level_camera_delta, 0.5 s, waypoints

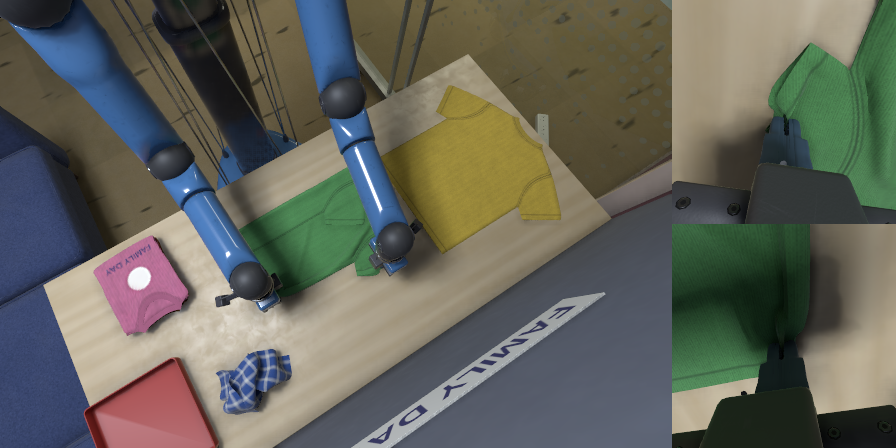R -176 978 104, 1 100 -2, 52 -2 -85, 3. L 123 976 190, 1 100 -1, -52 2 85, 3. Base. Camera 993, 0 96 29, 100 0 0

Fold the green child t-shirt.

R498493505492500494503 L493469512492500495503 B500500500
